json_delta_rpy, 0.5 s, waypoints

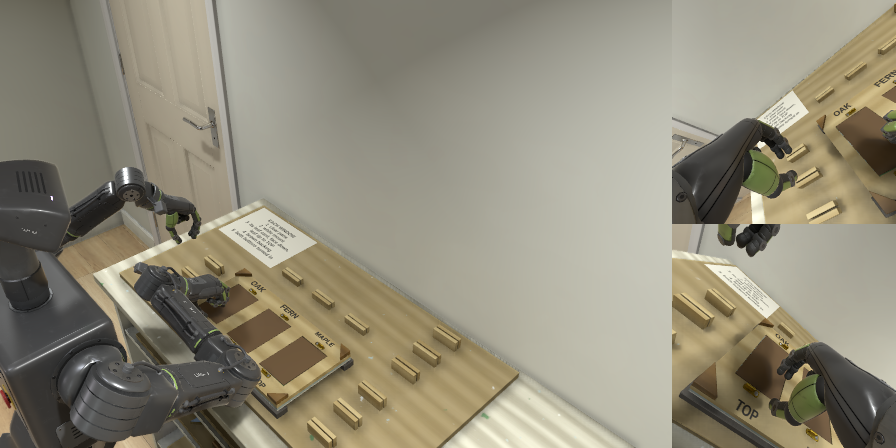R 419 157 931, 19 -1 -98, 98 7 19, 36, tips 15 21 124, 24 72 125, 7 73 125, -10 41 66, -21 39 59. L 465 330 1039, 1 1 -100, -100 1 -1, 24, tips 15 -27 124, 24 -66 125, 6 -67 126, -10 -40 66, -22 -39 60. Base. Camera -116 -915 1977, 55 61 -57, 74 -67 -2

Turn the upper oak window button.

{"right": {"position": {"x": 12.0, "y": -71.1, "z": 22.7}, "rotation": {"roll": 3.4, "pitch": -5.5, "yaw": 14.6}, "thumb": {"thumb_x": -0.2, "thumb_y": -0.4, "thumb_z": 0.1}, "index": {"index_x": 0.3, "index_y": 0.0, "index_z": -0.1}, "middle": {"middle_x": -0.1, "middle_y": 0.7, "middle_z": -0.3}, "ring": {"ring_x": 0.0, "ring_y": 0.1, "ring_z": -0.1}, "little": {"little_x": 0.4, "little_y": 0.1, "little_z": 0.3}}, "left": {"position": {"x": -25.1, "y": -63.6, "z": -27.2}, "rotation": {"roll": -0.1, "pitch": -2.5, "yaw": -5.5}, "thumb": {"thumb_x": 0.1, "thumb_y": 0.3, "thumb_z": 0.1}, "index": {"index_x": -0.4, "index_y": -0.1, "index_z": 0.0}, "ring": {"ring_x": 0.0, "ring_y": -0.1, "ring_z": 0.1}, "little": {"little_x": 0.3, "little_y": -0.1, "little_z": 0.0}}}
